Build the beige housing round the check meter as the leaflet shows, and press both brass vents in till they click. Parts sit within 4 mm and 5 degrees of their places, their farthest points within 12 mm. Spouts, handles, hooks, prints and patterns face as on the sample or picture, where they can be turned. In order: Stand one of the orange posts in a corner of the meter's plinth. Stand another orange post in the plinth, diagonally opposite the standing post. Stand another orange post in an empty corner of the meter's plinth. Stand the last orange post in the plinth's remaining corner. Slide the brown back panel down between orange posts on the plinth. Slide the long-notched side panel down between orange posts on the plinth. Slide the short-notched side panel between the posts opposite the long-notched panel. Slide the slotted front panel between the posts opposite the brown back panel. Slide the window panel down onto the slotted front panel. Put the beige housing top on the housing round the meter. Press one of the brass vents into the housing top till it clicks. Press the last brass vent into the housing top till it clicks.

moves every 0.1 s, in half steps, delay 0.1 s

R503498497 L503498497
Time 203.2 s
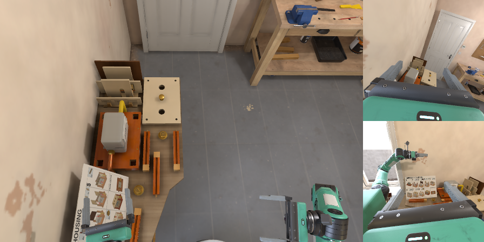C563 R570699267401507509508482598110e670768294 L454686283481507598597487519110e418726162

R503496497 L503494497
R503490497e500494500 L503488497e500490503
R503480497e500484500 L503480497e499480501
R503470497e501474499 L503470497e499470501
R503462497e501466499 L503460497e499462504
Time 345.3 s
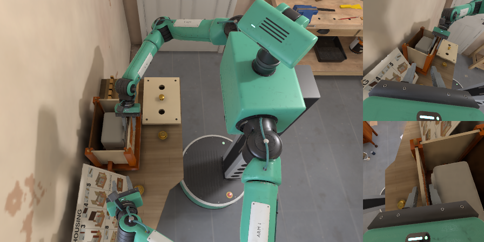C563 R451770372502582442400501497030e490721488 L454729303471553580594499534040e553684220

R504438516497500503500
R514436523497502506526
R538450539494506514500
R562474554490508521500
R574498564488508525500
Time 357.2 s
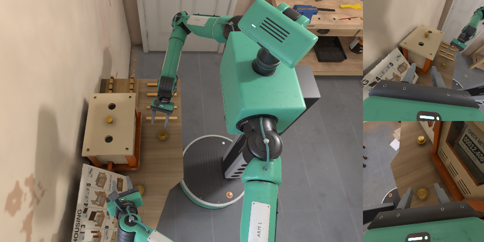C563 R486787386484577439403498523057e515731510 L454729303471553580594499534040e553684220

R521560507499500496500
R516540504
R508520503
hold
hold
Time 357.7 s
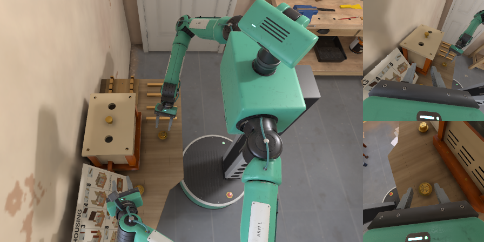C563 R490800387486577438403500523057e520736509 L454729303471553580594499534040e553684220

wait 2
R499518496499500499500
R499538490
R499550487
R499548487e492518477
R500542492500500500500e492514480
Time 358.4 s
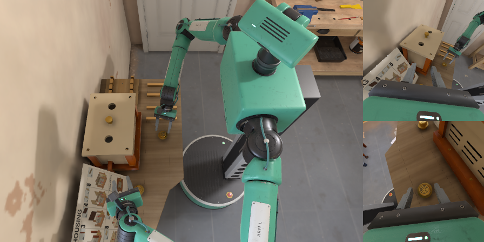C563 R489806385486577438403501523057e520739506 L454729303471553580594499534040e553684220

R500534494
R503520500
hold
hold
R501498501500500500460
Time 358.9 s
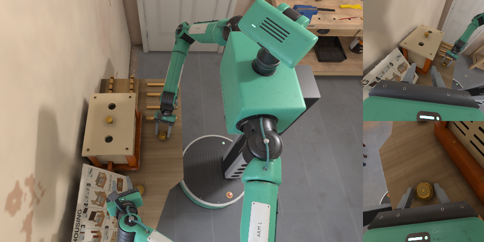C563 R489814384486577438403501523057e519742503 L454729303471553580594499534040e553684220

R501498501500500500460
R503498500500500500460
R503498500500500500463
hold
hold
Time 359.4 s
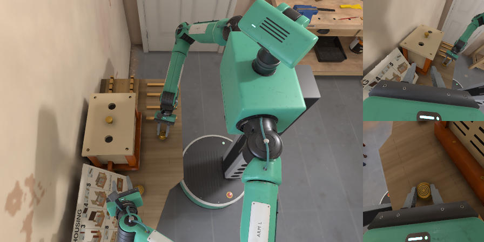C563 R489814384486577438403502523036e519742503 L454729303471553580594499534040e553684220

R503478503
R503456503
R497432503500498503500
R490416504500496506500
R482404507501494507500e470452515
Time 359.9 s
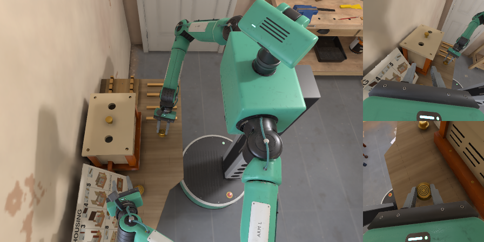C563 R488803384486577438403500522036e519740505 L455729303471553580594499534040e553684220

R477398505503492509500e463446514
R473396507503492509500e463444511
R472396505503492509500
R472394505504492510500
R470396507503492511500
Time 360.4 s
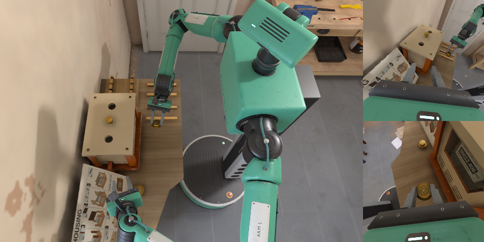C563 R481777385484578439402492515036e511727509 L454729303471553580594499534040e553684220

R469398508501492510500
R463400508501494507500e470440504
R452408511501496504500e470440501
R436420515
R421444519500502497500
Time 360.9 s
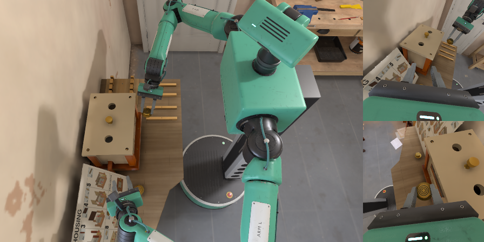C563 R470751387482578440402485510036e504712511 L455729303471553580594499534040e553683220

R408464523499506493500
R401482524496510490500
R399490526494512489500
R402494526494510489500
R402496526497510489500
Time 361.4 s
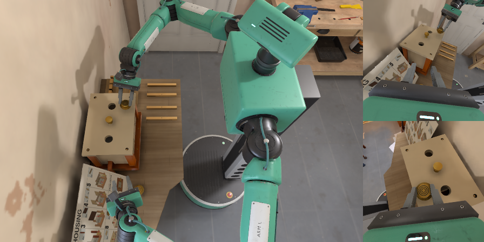C563 R445745393485578439402494517036e499706508 L454729303471553580594499534040e553684220

R418502522499510490500e475498471
R435510516497508491500e480500477
R465520510
R487522507
R500514503
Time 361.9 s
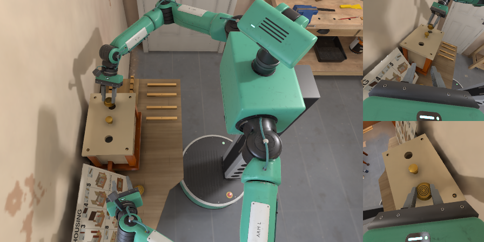C563 R427748397487577438403502522036e494706503 L454729303471553580594499534040e553684220

R503504503500502500500
hold
hold
R509510497500500503500
R511520494501500504500
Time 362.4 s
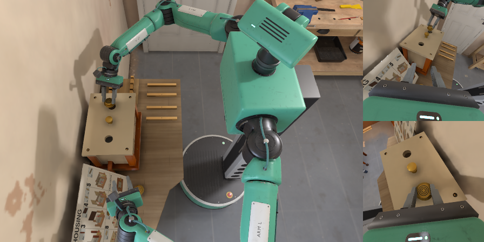C563 R427749397487578438403502523036e494707503 L454729303471553580594499534040e553684220

R511524497
R507524499
R503526497
R501528496
R503532494
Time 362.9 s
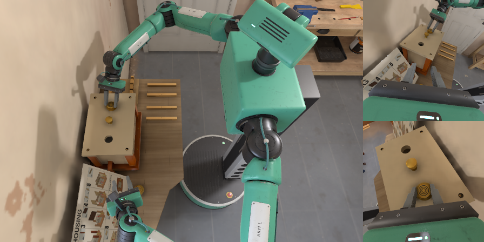C563 R428755396485577438403500523036e495710502 L455729303471553580594499534040e553684220

R501542493
R500542492
R501536493
R503526497
R503514500
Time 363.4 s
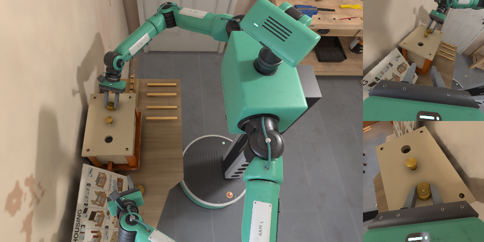C563 R428756396485576437403500523036e495712502 L455729304471553580594500534040e552684220

R503506503
R504498504
R504492504
R504488504
hold
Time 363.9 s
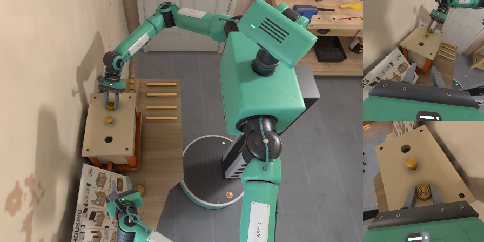C563 R428756396485578439403500523036e495711502 L454729303471553580594499534040e553684220

hold
R503492503
hold
R503494503 L503502503500500500516
R503498503 L504518504499498499500
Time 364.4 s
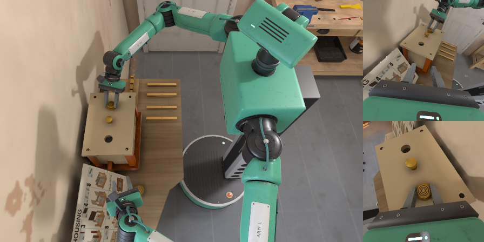C563 R429755396485578439403500523036e495710502 L454729303471553580594499534040e553684220

R503502503497500500518 L508538506494496497500
R503502503 L511560509492496494500
R504500504 L513578510490494496500
R504482507 L513592510489494494500
R504460513 L514598509487492493500e473510507
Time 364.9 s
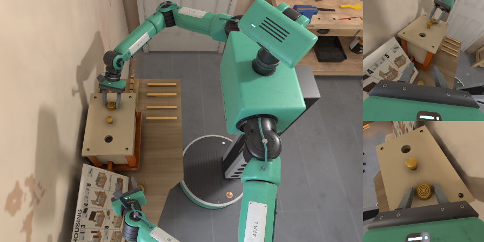C563 R429755396485578439403500523054e495710503 L456744305470559575593498538056e551686220

R505440523499500499500 L514602509486492494500e469510508
R512434535497502500486 L515600510486492494500e467516510
R522442560493502501500 L515602510487492493500e462520512
R532456578486502503500 L515598510487492496500
R537468592483502503500 L514598511487492496500
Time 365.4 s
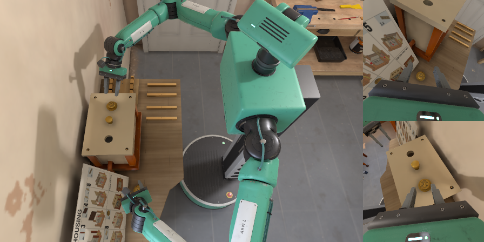C563 R432741406484575436403500524040e500705510 L459772307469569566589497545056e544690222

R541476597482502504500 L515600510486492494500
R541478597483502505500 L513588507487492496500
R541478594483502505500 L511576506490492496500
R540478592483502503500 L510556504493494496500e456506521
R540478592483502503500 L507538501494496497500
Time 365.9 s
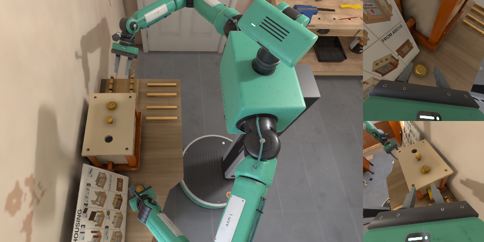C563 R442735431480563425404500527040e523702529 L462795309468576556586498551056e533695227

R537480584484502504500 L503518500
R533482574487502504500
R525486554489502503500
R517490537
R510496518497500500500
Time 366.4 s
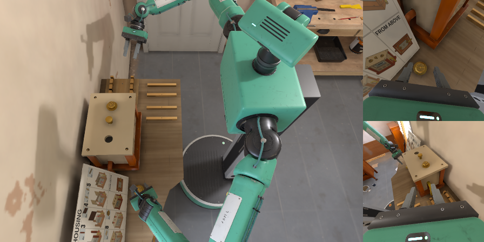C563 R450730450476553419404501529040e544695538 L463799309468578554585498552056e529695229

hold
L501498501
hold
hold
hold
hold
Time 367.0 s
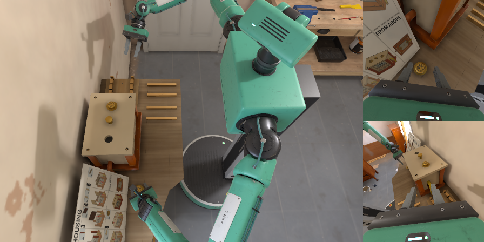C563 R450730451476553418404501529040e546694539 L462799309468578554585498552056e529695229

R501498499
hold
R503500497
hold
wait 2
L497520506
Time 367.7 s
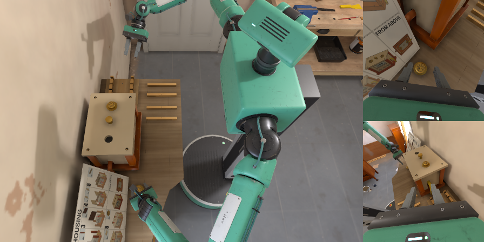C563 R450730451476553418404501529040e546694539 L462799309468578554585498552056e529695229

L491540508
L490552510
L491550508
L496546507
L499534504499500499500
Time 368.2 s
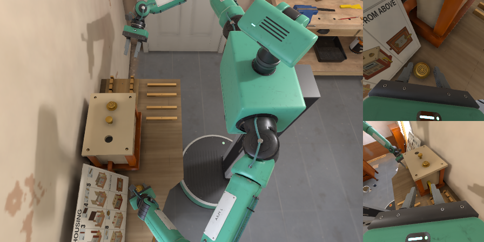C563 R450730451476553418404501529040e546694539 L460810311468578555585498552056e525702233

L501518501
L501506501
hold
L501498499500498500460
L501498499501498501460
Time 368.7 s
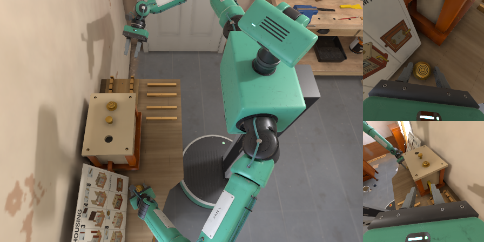C563 R450730451476553418404501529040e546694539 L460814312469578554585498552056e523706235

L501498501501500501460
L503498500500500500463
hold
hold
L503478500
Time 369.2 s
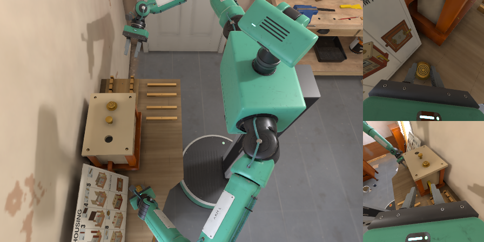C563 R450730451476553418404501529040e546694539 L460814312469578554585498553036e524706235

L501454501
L491428506500498500500
L483412511501496499500e506454486
L473402515503492497500
L466398517504490496500
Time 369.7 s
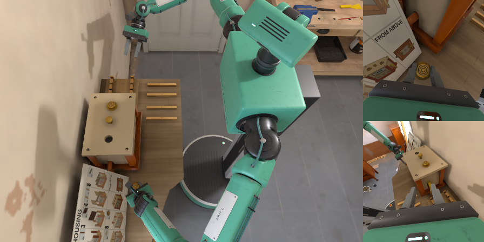C563 R450730451476553418404501529040e546694539 L457798313468578554584497555035e524697232

L462394518504490496500
L462396518504490496500
L462396518506490497500e496462499
L462394518506490497500e493462501
L462396518504492499500e487460504
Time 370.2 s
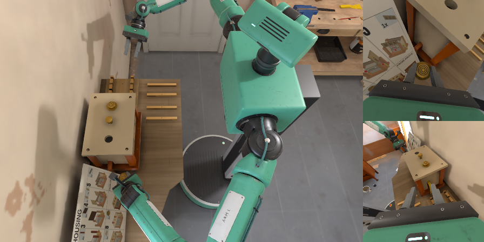C563 R450730451476553418404501529040e546694539 L446771317465577554578492562035e525687230

Re493498499 L462398524503492497500e480464508
L461406538e470470518
L458414555e452468531
R503500500 L462440576499506501500e436476543
L465460593497512506500e424476557
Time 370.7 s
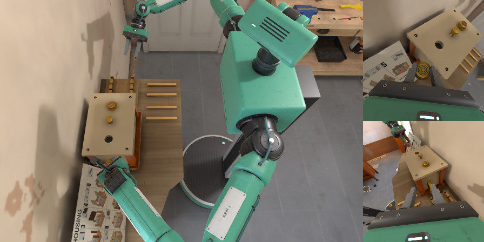C563 R450730451476553418404501529040e546694539 L435746328465577554575489565035e519677234

L472484600494514506500e420486567
L476490602493516507500
L481500592494516506500
L489514572497512506500
L494522542499508504500
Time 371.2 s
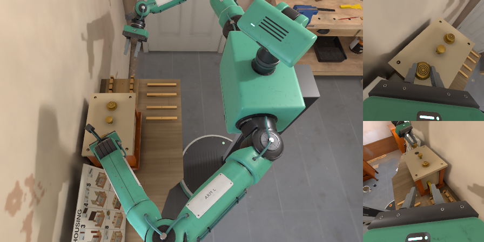C563 R450730451476553418404501529040e546694539 L428744353469578554584496554035e500673250

L498524516
L503516500
hold
hold
hold
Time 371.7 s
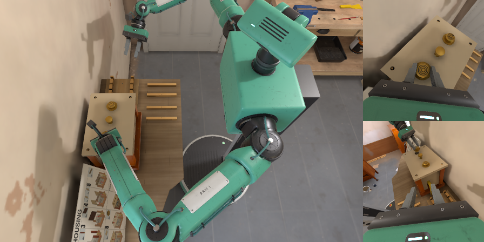C563 R450730451476553418404501529040e546694539 L428748357469578554585497552035e496676255

hold
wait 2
L501498496
hold
L503498497
hold
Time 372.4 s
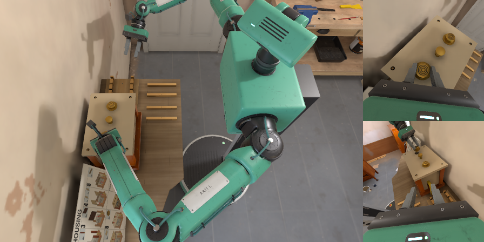C563 R450730451476553418404501529040e546694539 L427748357469578554585497553035e496676255

hold
L511510500
L516522502499500501500
L513526502e494508506
Re494504497 L507524501e496506507
L504526501e491508511
Re496512499 L503530503e491518511
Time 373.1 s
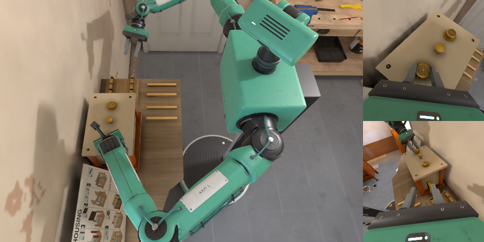C563 R450730451476553418404501529040e546693539 L429753357468578554585498553035e495677255

L501530504500500500500e489522514
L500540506e487524515
L500540506
hold
L503526503
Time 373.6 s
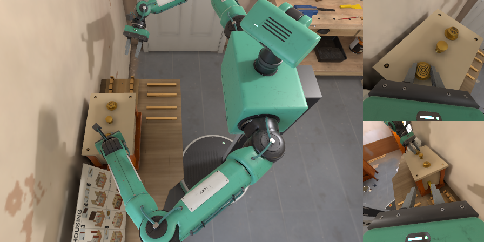C563 R451730451476553418404501529040e546694539 L429756358466576555585499553036e494679256

L504514499
L506506497
L507498496
L506492497
L506488497
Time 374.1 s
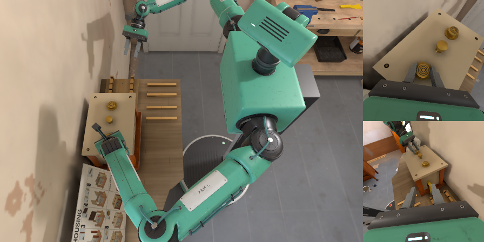C563 R450730451476553418404501529040e546694539 L429756357467577554585499553036e495678255

hold
hold
L506492500
hold
hold
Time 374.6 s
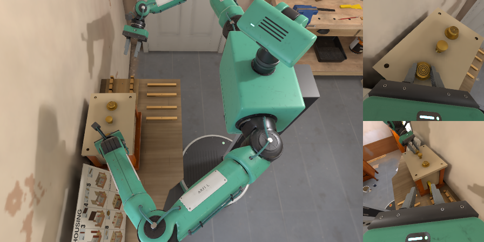C563 R450730451476553418404501529040e546694539 L429755357468578553585499553036e495677256

L504498499
L504500499503500500518
L506500497
L506502497
hold
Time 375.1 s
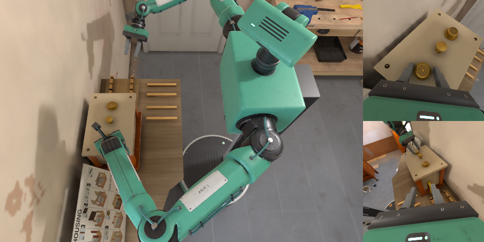C563 R450730451476553418404501529040e546694539 L429755357468578554585499553054e495678255

L501498499
L504480493
L507458487
L511434483
L513420476e523462478
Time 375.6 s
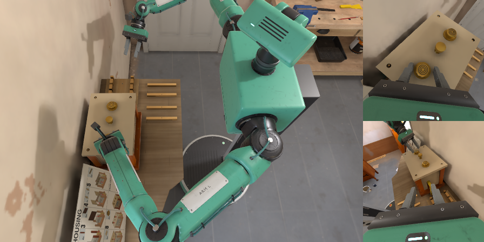C563 R450730451476553418404501529040e546694539 L430751356468578554585499553054e496676254

L519412468e533462468
L524410459e541464462
L526416458e543470464
L524424459e538476471
L520444469
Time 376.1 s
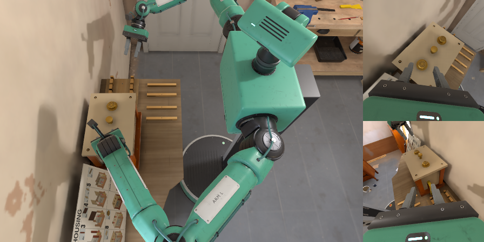C563 R450730451476553418404501529040e546694539 L434729348468578554585499553054e506666245

L513462479
L507482490
L503492497
hold
hold
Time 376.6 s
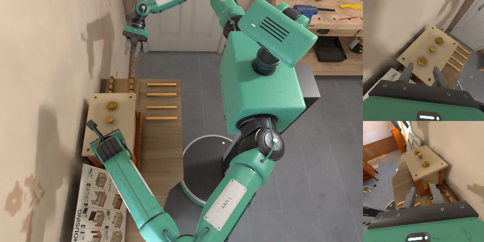C563 R450730451476553418404501529040e546694539 L437721343468578554585499552054e511664241

hold
hold
hold
hold
hold
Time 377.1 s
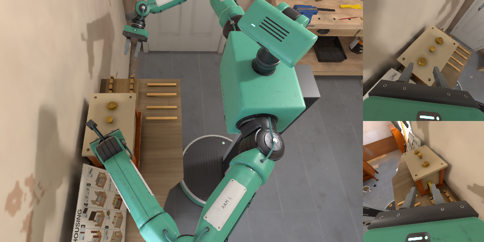C563 R450730451476553418404501529040e546694539 L437721343468578554585499552054e511664241

hold
hold
hold
hold
hold
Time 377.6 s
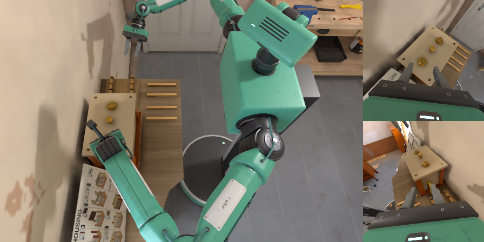C563 R450730451476553418404501529040e546694539 L437721343468578554585499552054e511664241

done
